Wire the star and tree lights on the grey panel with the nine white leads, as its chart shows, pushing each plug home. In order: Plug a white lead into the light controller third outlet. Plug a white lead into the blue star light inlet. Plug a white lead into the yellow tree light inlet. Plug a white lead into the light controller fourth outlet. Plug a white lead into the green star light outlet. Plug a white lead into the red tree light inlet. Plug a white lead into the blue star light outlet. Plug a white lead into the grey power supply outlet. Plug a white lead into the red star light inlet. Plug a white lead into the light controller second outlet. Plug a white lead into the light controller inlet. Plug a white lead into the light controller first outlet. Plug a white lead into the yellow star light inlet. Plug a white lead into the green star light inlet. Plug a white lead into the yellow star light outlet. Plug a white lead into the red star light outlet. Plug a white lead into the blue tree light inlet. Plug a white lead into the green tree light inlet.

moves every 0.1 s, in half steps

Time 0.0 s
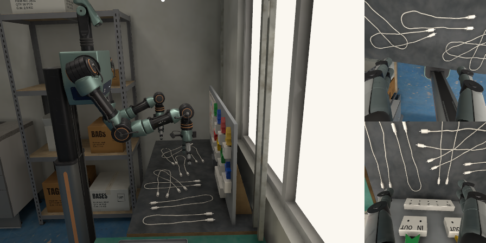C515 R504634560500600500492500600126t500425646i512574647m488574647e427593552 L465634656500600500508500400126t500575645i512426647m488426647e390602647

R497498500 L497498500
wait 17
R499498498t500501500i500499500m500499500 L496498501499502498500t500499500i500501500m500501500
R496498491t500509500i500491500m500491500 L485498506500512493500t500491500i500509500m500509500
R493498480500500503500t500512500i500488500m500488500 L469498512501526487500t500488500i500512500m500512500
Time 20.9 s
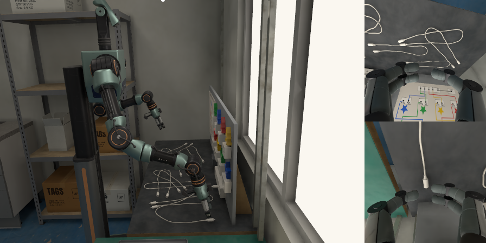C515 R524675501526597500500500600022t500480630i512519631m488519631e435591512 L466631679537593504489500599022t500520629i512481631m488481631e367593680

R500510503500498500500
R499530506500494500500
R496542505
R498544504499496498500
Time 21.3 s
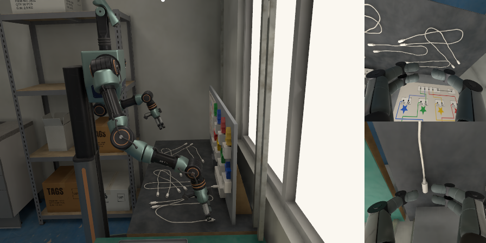C515 R524680502525597501498500600022t500480630i512519631m488519631e438591514 L466631679537593504489500599022t500520629i512481631m488481631e367593680

R500534503
R496524501
R496512501
hold
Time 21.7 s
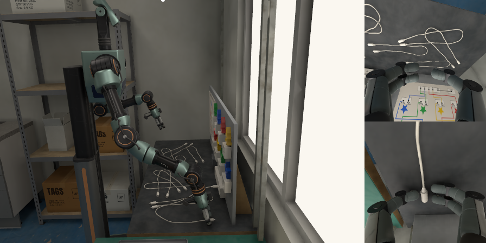C515 R524686502526596501497500600022t500480630i512518630m488519631e440592517 L466631680537593504489500599022t500520629i512481631m488481631e366593680

R497502500
Ri500501501
Rt500506500i500496501m500495500
hold
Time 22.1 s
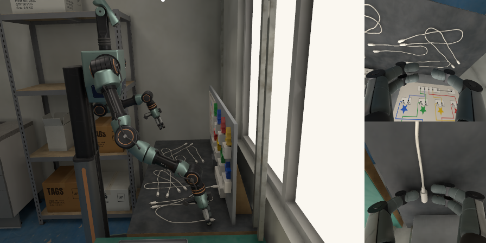C515 R524686502526596501497500600020t500481630i512518629m488519631e441591517 L466631680537593504489500599022t500520629i512481631m488481631e367593680

Rm500495500
Rt500503500i500496501m500495500
Rt500503500i500496501m500495500
Rt500503500m500495500
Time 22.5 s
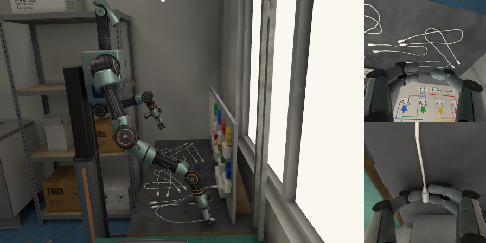C515 R524686502526596501497500600009t500486630i512512629m488512631e441591517 L466631680537593504489500599022t500520629i512481631m488481631e367593680

Rt500499500i500496501m500498500
Ri500496501m500500499
Ri500499501m500501499
Rt500508495i500497498m500494497
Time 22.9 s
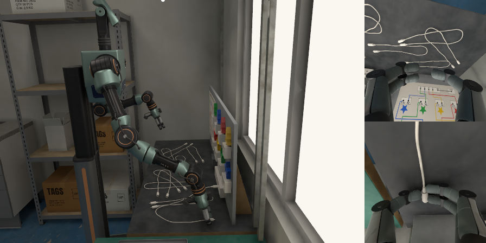C515 R524686502526596501497500600008t500485630i512509630m488511631e441591517 L466631680537593504489500599022t500520629i512481631m488481631e367593680

Rt500516490i500492495m500488494
Rt500520486i500487492m500483491
R497496500i500487492m500483490
R496488501t500519486i500487492m500482490
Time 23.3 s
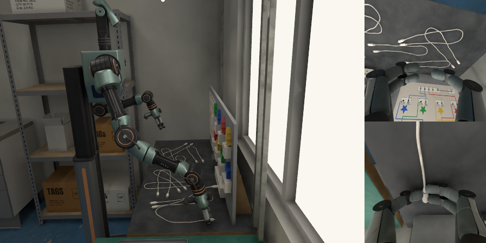C515 R524686502526596501497500600005t500488629i512508629m488511630e440592517 L466631679537593504489500599022t500520629i512481631m488481631e367593680

R497478500t500518487i500487493
R497466500t500515490i500490495m500485493
R498458501
R498458501
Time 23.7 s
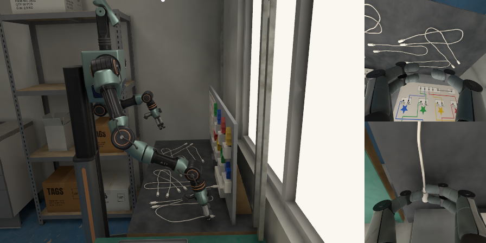C515 R524680502526596501497500600005t500488630i512508630m488511631e437592514 L466631679537593504489500599022t500520629i512481631m488481631e367593680

R498468501
R498484501
hold
hold
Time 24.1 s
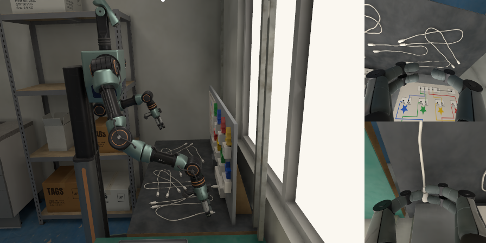C515 R524676502526597501497500600005t500488630i512508630m488511631e435591513 L466631679537593505489500599022t500520629i512481631m488481631e367593680

R497496500
R497496500
hold
hold
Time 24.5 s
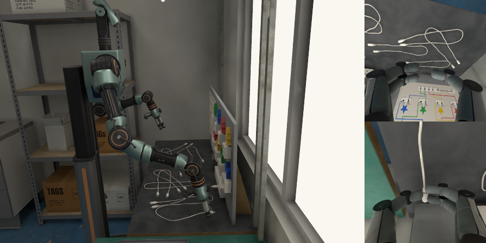C515 R524676502526597501497500600005t500488630i512508630m488511631e435591513 L466631679537593504489500599022t500520629i512481631m488481631e367593680

R497470507
R496440515500502500500
R491416531
R488408548500504500500t500518488i500488493m500484491
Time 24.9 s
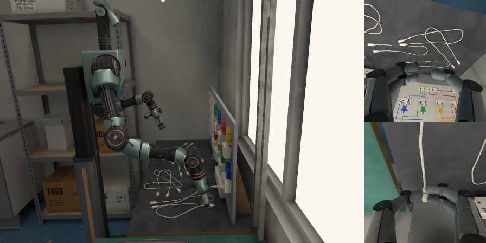C515 R523666505526596500498500600005t500488630i512508630m488511631e431591509 L466631679537593505489500599022t500520629i512481631m488481631e367593680

R489406557500504500500t500519486i500487492m500482489
R495412558502504499500t500521484i500485491m500481488
R510436545
R521458529500502500500
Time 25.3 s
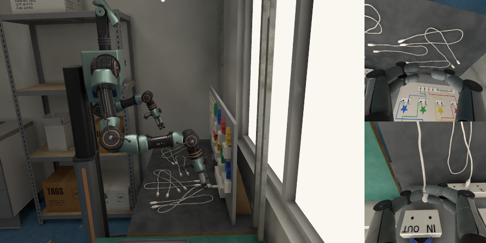C515 R523649516527596500500500600004t500488630i512508630m488511632e428591509 L466631680537593504489500599022t500520629i512481631m488481631e367593680

R521480515t500520485i500486491m500481489
Rt500517488i500489493m500484491
Rt500516489
hold
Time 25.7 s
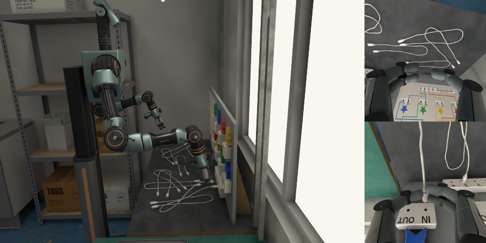C515 R526647518527596499501500600004t500488631i512508630m488511632e431591511 L466631679537593504489500599022t500520629i512481631m488481631e367593680

Rm500485491
hold
R506498501
R518496502502500499500
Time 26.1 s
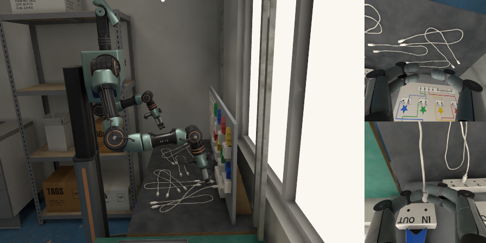C515 R526647517527596499501500600004t500488631i512508630m488511632e431591511 L466631679537593504489500599022t500520629i512481631m488481631e367593680

R527496500
R527496500
R523496501
R514496499499502498500
